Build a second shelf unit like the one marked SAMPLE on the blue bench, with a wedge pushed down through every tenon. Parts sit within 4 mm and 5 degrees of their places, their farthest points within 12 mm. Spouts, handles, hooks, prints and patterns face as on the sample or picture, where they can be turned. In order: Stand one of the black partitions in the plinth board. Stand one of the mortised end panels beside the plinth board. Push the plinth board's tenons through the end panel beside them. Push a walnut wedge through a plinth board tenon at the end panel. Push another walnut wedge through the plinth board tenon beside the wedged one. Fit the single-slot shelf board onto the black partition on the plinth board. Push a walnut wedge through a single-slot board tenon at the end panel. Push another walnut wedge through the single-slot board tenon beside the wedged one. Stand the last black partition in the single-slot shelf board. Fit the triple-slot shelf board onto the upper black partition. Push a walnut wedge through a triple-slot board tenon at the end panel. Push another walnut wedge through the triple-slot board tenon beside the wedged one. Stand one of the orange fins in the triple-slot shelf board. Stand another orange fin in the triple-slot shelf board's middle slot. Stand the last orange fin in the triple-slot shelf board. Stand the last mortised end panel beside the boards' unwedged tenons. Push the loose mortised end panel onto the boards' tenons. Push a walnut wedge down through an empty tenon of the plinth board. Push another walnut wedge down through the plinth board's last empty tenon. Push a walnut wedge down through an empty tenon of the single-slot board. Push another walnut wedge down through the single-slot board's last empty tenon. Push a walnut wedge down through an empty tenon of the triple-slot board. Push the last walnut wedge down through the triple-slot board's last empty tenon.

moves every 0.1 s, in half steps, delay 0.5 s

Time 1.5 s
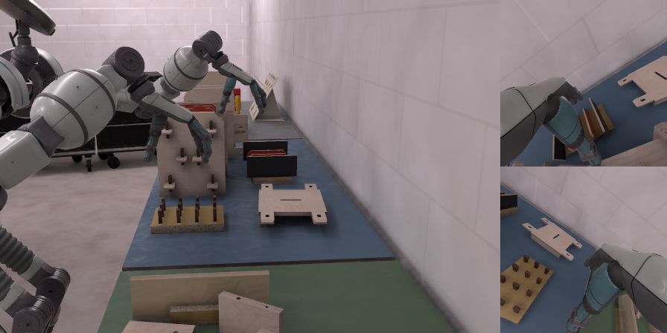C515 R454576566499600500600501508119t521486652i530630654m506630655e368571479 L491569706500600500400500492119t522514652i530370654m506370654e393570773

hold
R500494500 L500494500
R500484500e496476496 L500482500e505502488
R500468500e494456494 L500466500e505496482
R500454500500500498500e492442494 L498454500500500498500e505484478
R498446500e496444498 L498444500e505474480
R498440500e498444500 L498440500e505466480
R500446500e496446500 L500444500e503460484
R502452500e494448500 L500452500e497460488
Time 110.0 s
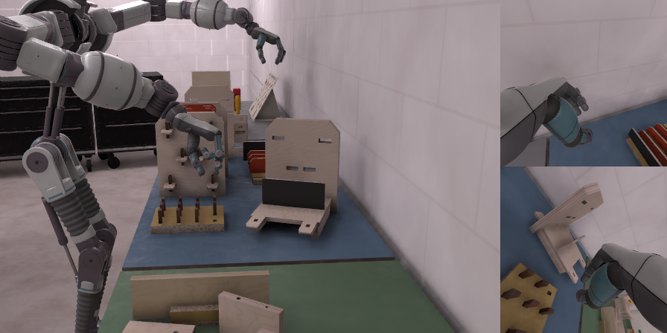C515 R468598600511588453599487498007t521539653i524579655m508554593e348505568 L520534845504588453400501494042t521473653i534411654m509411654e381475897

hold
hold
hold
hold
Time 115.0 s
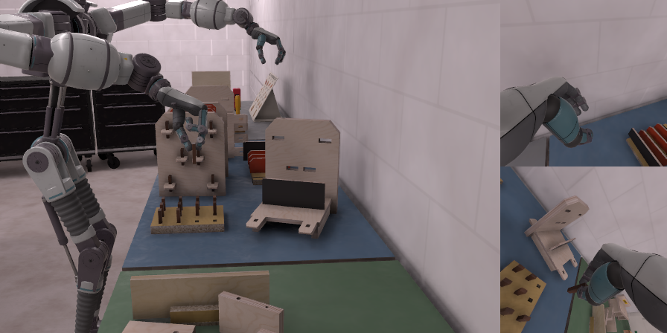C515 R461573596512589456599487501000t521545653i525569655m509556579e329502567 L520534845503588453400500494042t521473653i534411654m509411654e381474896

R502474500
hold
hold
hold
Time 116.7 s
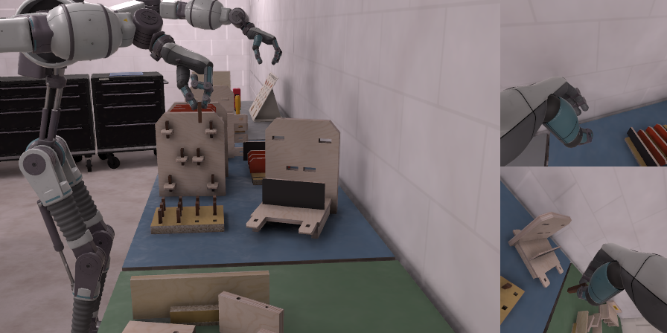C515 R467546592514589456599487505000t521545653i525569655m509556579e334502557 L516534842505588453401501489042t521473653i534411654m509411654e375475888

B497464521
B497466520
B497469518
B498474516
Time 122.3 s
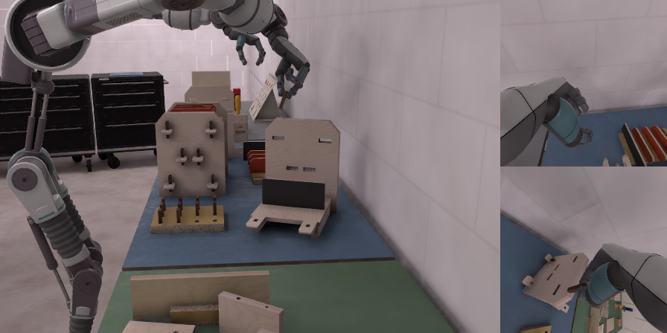C515 R528547652469583455593517466000t522545653i525569655m509556579e458469592 L499534832513588454404501473042t521473653i534411654m509411654e352475854

hold
Re495482512
hold
hold
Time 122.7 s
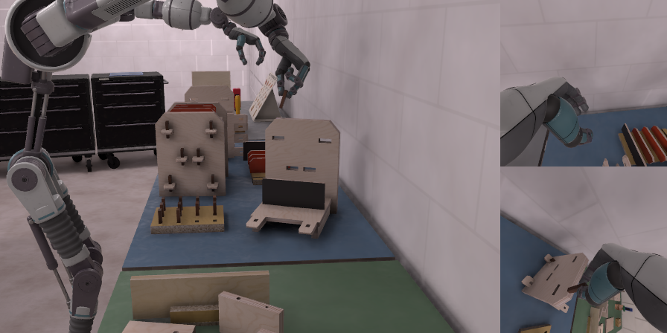C515 R527548652468583455593517466000t522545653i525569655m509556579e456456599 L499535832513588454404500473042t521473653i534411654m509411654e353475854

hold
hold
R497520512t502514496i502487496e512524501
R497542524t502516495i502485495e524550501
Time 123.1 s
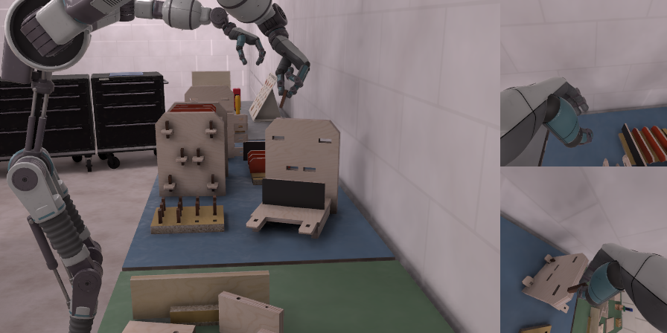C515 R528547652469584455593517466000t522545653i525569655m509556579e454448604 L499534832513588454404501473042t521473653i534411654m509411654e353474854

R496572538e538586502
R498590544e542606502
R498602536i503484494e540616502
R499606522e530596508
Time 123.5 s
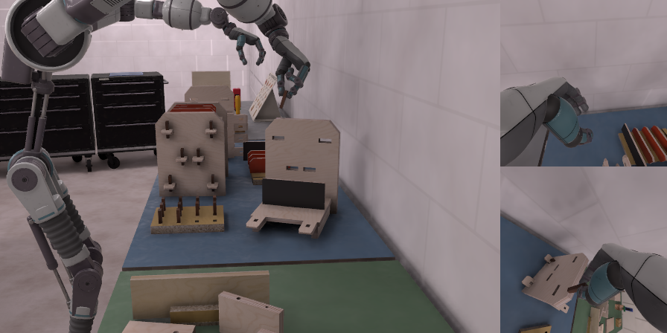C515 R528547652469584455593517466000t522545653i525569655m509556579e454447604 L499534832513588454404501473042t521473653i534411654m509411654e353475854

R498606506e519570511
R498608494e514572503
R499610482e511584489
R501610474e507578486
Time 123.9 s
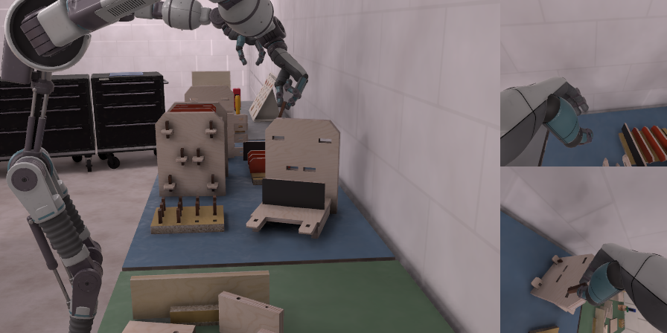C515 R527559659468584455593517466000t522546653i524570655m509556579e460462604 L499534832513588455404501473042t521473653i534411654m509411654e352475854

R504604468e504560492
R506596466e502548496
R500584466e499550488
R498568468e493558474
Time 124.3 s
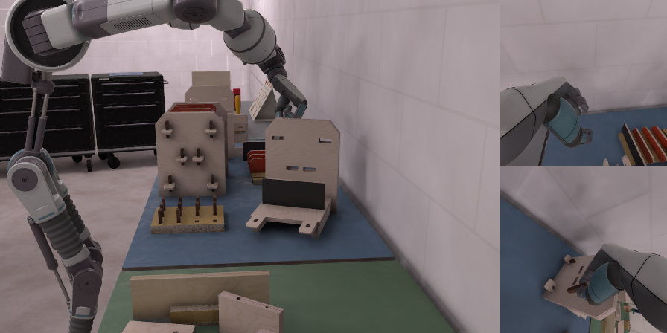C515 R527581661468583455593517466000t522546653i525569655m509556579e465479606 L499534832513588455404501473042t521473653i534411654m509411654e352474854

R497540472e492544470
R495522474e491520476
hold
R498500496
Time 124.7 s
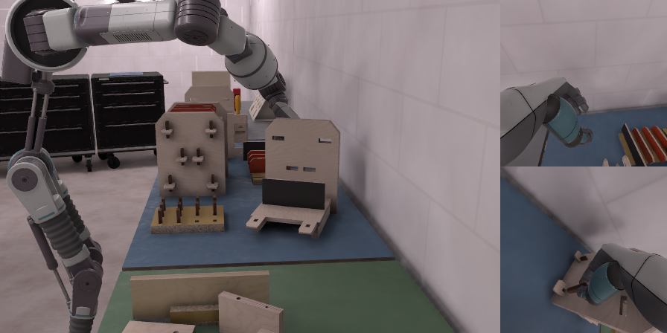C515 R527602655468583455592517466000t522546653i525569655m509556579e466493604 L499534832513588455404501473042t521473653i534411654m509411654e352475854

hold
hold
hold
hold
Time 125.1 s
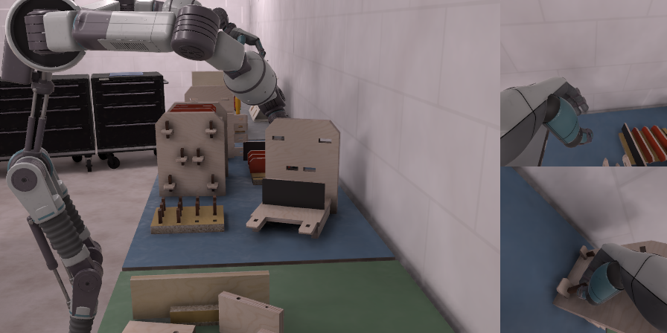C515 R527612649468583455593517466000t522546653i525569655m509556579e465501600 L499534832513588454404500473042t521473653i534411654m509411654e352475854

Rt503516494
R500502496500504498500t503518494i502483494
R500504492500510496500
R503508490500510496500
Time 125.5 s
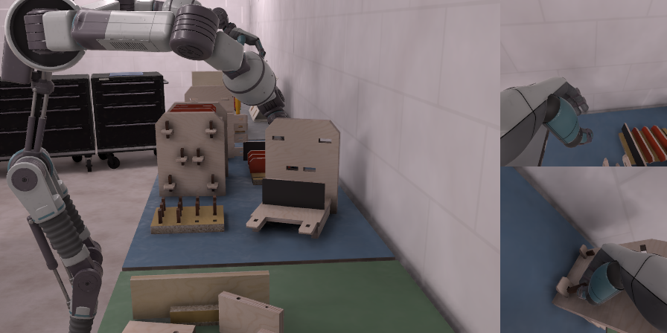C515 R526612649469584455593516466000t522546653i525569655m509556579e465501599 L499534832513588454404500473042t521473653i534411654m509411654e352475854

R502508492i503482493
R504506496
R506502498
R506500500500500496500
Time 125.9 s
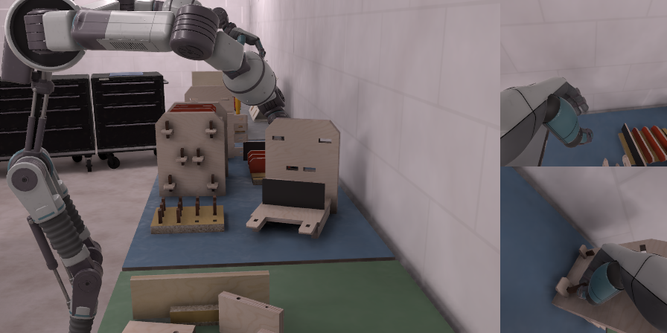C515 R527612648469584455592516465000t522546653i525569655m509556579e465501599 L499534832513588454404501473042t521473653i534411654m509411654e353475854

R504500500498500494500
R498500500497500488500
R490500503493500480500
R482500505491500474500
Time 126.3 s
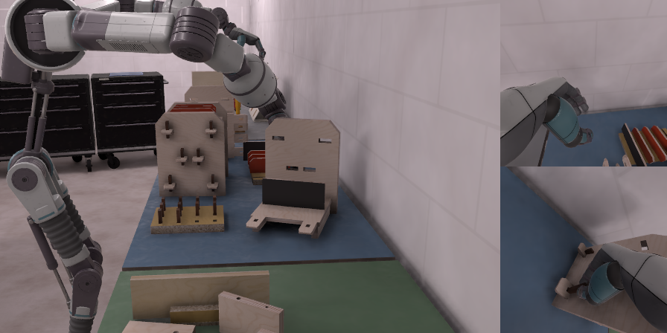C515 R527614647468584457591515461000t522546653i524569655m509556579e465502599 L499534832513588454404500473042t521473653i534411654m509411654e353475854

R480502507491500472500
R482504505493500474500t505518493e504502508
R484508505493500476500
R486512503493500482500
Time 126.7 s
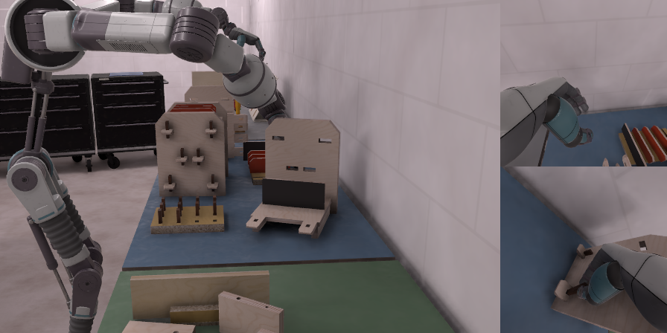C515 R528614647472585456592510461000t521546653i524569655m509556579e465503599 L499534832513588454404501473042t521473653i534411654m509411654e352475854

R490514501
R494516500498500498500
R498520498
R498516496
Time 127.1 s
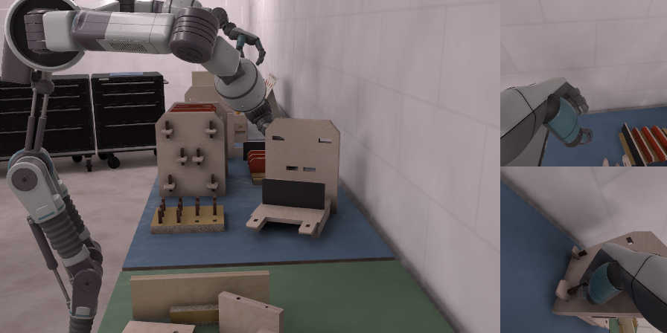C515 R525613648488586451592491461000t521546653i524570655m509556579e465503599 L499534832513588454404501473042t521473653i534411654m509411654e353475854

R498506494
R500492496
hold
hold
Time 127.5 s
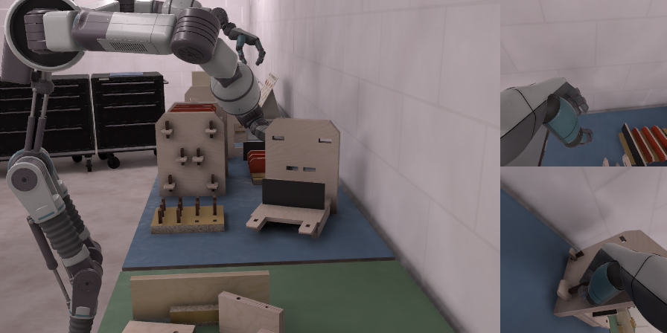C515 R524614648496586449590481461000t520548652i524571655m509556579e465504601 L499534832513588454404501473042t521473653i534411654m509411654e353475854

hold
hold
hold
R500500500
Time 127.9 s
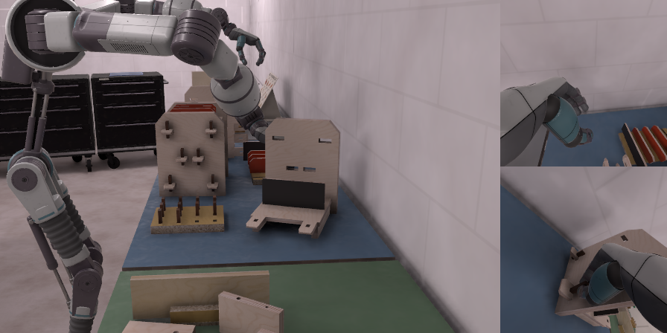C515 R523615648495586449591482461000t522547652i524571655m509556579e465504601 L499535832513588454404500473042t521473653i534411654m509411654e353475854

hold
hold
hold
hold
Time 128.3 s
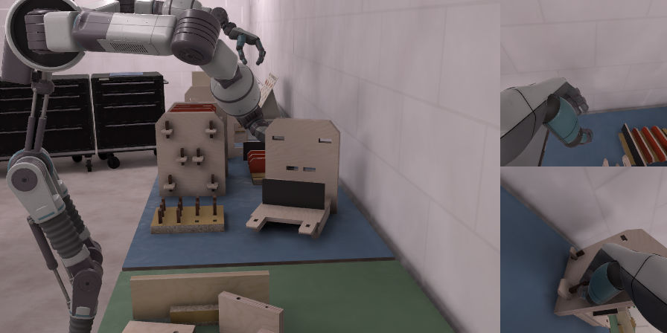C515 R523615648495586449590482461000t522547652i524570655m509556579e465504600 L499534832513588454404501473042t521473653i534411654m509411654e352475854

Rt503516495i503480493
hold
hold
Rt502512496i502487495
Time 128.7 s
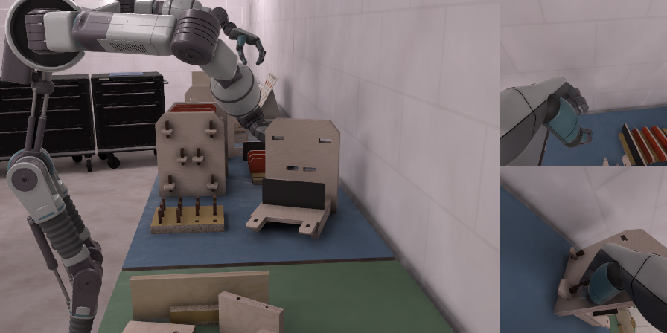C515 R523615648495586449590482461000t522547652i524570655m509556579e465504600 L499534832513588454404501473042t521473653i534411654m509411654e352475854

Rt501504499i501496499
Rt500500499i500501500
Rt500499500
Ri500501500
